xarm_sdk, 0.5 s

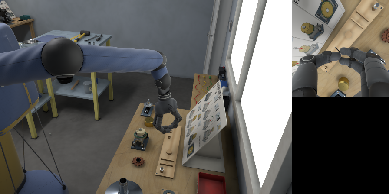R 943 -23 97, 17 -4 -98, -87 -48 -13, 0, tips 0 -10 158, 15 7 160, -15 7 159. Base. Camera 943 -959 810, -11 86 -50, 99 14 2
arm.set_servo_cartesian([942.8, -23.0, 96.5, -172.4, -6.7, -61.7])
arm.set_gripper_position(0)
arm.move_thumb(0.0, -9.9, 158.0)
arm.move_index(15.2, 7.4, 159.5)
arm.move_middle(-15.2, 6.9, 159.2)
base.move(0.0, 0.0, 0.0)

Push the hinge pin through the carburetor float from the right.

arm.set_servo_cartesian([888.7, -40.6, 124.2, -173.5, -27.6, -26.5])
arm.move_thumb(0.0, -9.3, 157.6)
arm.move_index(15.2, 7.1, 158.8)
arm.move_middle(-15.2, 6.9, 159.0)
